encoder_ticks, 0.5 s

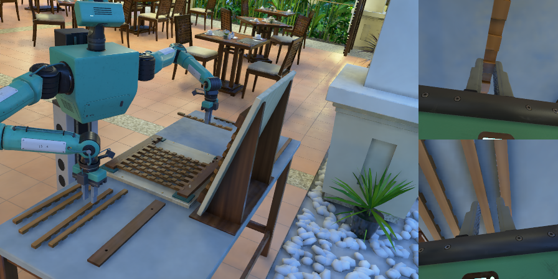R joints 75 65 -87 120 79 -84 -51, 480 -312 55, 0 0 -100, 96 27 0, 26. L joints 90 115 -102 130 -98 80 30, 275 544 74, 0 0 -100, -26 97 0, 17. Torso joints 611. Base. Camera 1467 -943 863, -56 71 -43, 74 66 13
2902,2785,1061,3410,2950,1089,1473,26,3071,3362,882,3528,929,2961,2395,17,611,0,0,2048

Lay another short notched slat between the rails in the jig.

2902,2786,1061,3411,2950,1090,1473,26,3077,3177,863,3607,907,2965,2660,8,611,0,0,2048
